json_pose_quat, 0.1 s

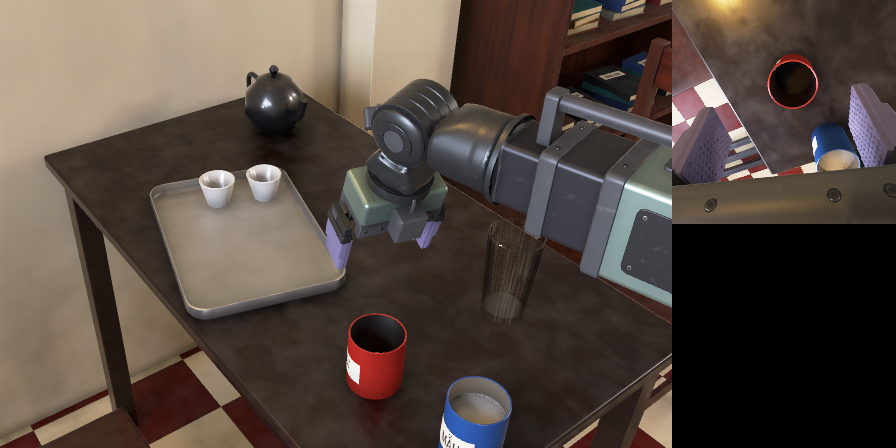R 546 93 970, 29 -7 -95, -24 -97 0, 94. Camera 38 562 1482, 64 -51 -58, -61 -79 3
{"arm": {"position": [0.546, 0.093, 0.970], "rotation": [0.018, 0.981, -0.122, 0.149], "gripper": 0.094}}

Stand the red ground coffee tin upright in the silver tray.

{"arm": {"position": [0.546, 0.093, 0.942], "rotation": [0.019, 0.980, -0.122, 0.156]}}
